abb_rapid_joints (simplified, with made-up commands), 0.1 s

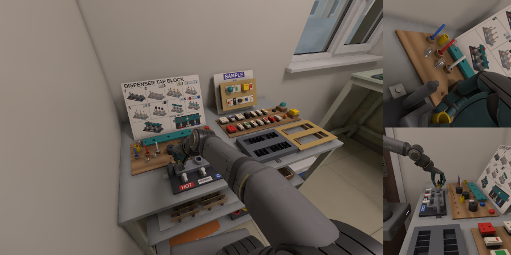R joints -7 -18 4 128 21 36 -32, 397 116 71, 1 0 -100, 87 50 0, 16, tips 13 23 105, 18 50 105, 3 53 106. Torso joints 414. Camera 24 142 539, 77 -15 -62, -20 -98 0
MoveAbsJ [-6.6,-17.8,4.4,128.0,21.3,35.8,-32.3], v10, fine, tool0;
g_MoveTo 16.1;
Set_thumb [12.7,22.9,104.9];
Set_index [17.9,50.1,105.4];
Set_middle [3.4,53.3,105.9];
Set_torso [413.7];

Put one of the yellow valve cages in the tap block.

MoveAbsJ [-6.5,-18.3,4.4,126.8,20.9,37.5,-32.2], v50, fine, tool0;
g_MoveTo 19.3;
Set_thumb [12.7,20.9,104.9];
Set_index [17.9,52.1,105.4];
Set_middle [3.4,55.3,105.9];
